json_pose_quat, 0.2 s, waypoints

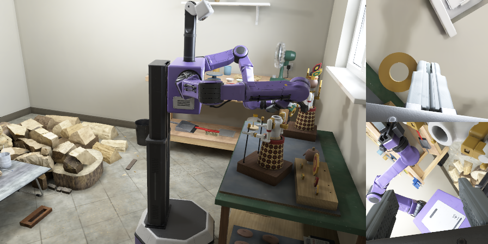R 467 -265 401, -21 86 -47, -45 -52 -73, 82. L 613 47 294, 98 -21 3, -16 -64 75, 5. Base. Camera 193 -1574 750, -10 93 -34, 99 11 3
{"right": {"position": [0.467, -0.265, 0.401], "rotation": [0.469, -0.845, 0.149, 0.208], "gripper": 0.082}, "left": {"position": [0.613, 0.047, 0.294], "rotation": [0.363, 0.662, 0.220, 0.618], "gripper": 0.005}, "base": [0.000, 0.000, 0.000]}

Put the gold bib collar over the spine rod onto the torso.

{"right": {"position": [0.529, -0.220, 0.414], "rotation": [0.485, -0.855, 0.056, 0.174]}, "left": {"position": [0.604, 0.030, 0.313], "rotation": [0.464, 0.573, 0.148, 0.659], "gripper": 0.000}}
